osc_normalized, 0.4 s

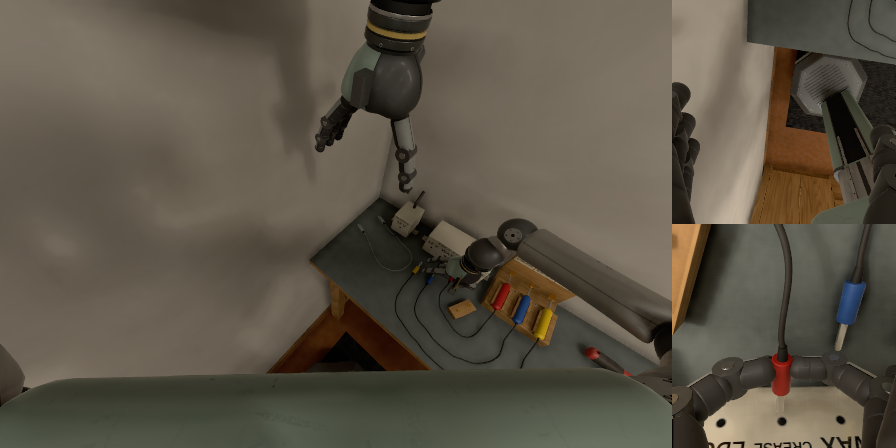R 432 -395 32, 13 -5 -99, 61 80 4, 6, tips 0 -14 127, 23 84 142, 0 10 129, -23 85 142. L 422 -55 535, 6 8 -99, -65 -75 -10, 126, tips 0 76 145, 23 -74 147, 0 -74 147, -23 -74 147. Base. Camera 129 -5 751, 61 -1 -80, -2 -100 0

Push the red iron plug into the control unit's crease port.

[0.037, -0.028, 0.004, 0.001, 0.001, 0.020, 1.00, 0.000, 0.000, 0.000, 0.000, -0.025, 0.012, 0.000, 0.000, 0.000, 0.000, -0.019, 0.011, 0.002, 0.003, -0.001, 0.000, 0.000, 0.000, -1.00, 0.000, 0.000, 0.000, 0.000, 0.000, 0.000, 0.000, 0.000, 0.000, 0.000, 0.000, 0.000, 0.000, 0.000, 0.000]
